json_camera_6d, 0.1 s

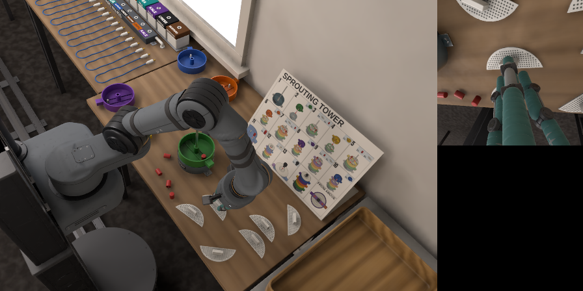R 4 177 1173, -27 34 90, 87 49 8, 24. Base. Camera 1092, 8 -60 -80
{"arm": {"position": [0.004, 0.177, 1.173], "rotation": [0.408, -0.806, 0.428, 0.871, 0.485, 0.083], "gripper": 0.024}, "base": [0.000, 0.000, 0.000]}

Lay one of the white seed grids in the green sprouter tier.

{"arm": {"position": [-0.002, 0.184, 1.190], "rotation": [0.410, -0.806, 0.428, 0.870, 0.486, 0.083], "gripper": 0.024}, "base": [0.000, 0.000, 0.000]}
